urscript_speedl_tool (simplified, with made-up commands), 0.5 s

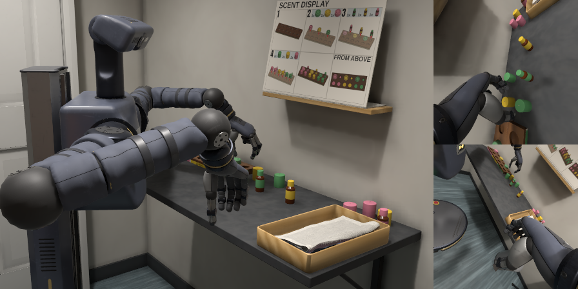R 9 369 930, 0 100 0, 32 0 95, 62, tips 15 9 125, 21 85 125, 4 85 126, -13 86 122, -27 88 109. L 101 429 1620, 6 97 23, -96 0 27, 48, tips 15 -15 124, 24 -78 125, 6 -78 125, -10 -41 66, -21 -39 59. Base. Camera 1342, 0 24 97, 100 -1 0

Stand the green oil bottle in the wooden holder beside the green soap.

right: speedl(in_tool([0.000, 0.000, 0.000, 0.00, 0.00, 0.00]), a=5)
right: rq_move(90)
right: set_thumb([0.000, 0.000, 0.000])
right: set_index([0.000, 0.000, 0.000])
right: set_middle([0.000, 0.000, 0.000])
right: set_ring([0.000, 0.000, 0.000])
right: set_little([0.000, 0.000, 0.000])
left: speedl(in_tool([0.062, -0.076, -0.005, -0.02, 0.00, -0.05]), a=5)
left: rq_move(128)
left: set_thumb([0.000, 0.000, 0.000])
left: set_index([0.000, 0.000, 0.000])
left: set_middle([0.000, 0.000, 0.000])
left: set_ring([0.000, 0.000, 0.000])
left: set_little([0.000, 0.000, 0.000])
set_base([0.000, 0.000, 0.000])
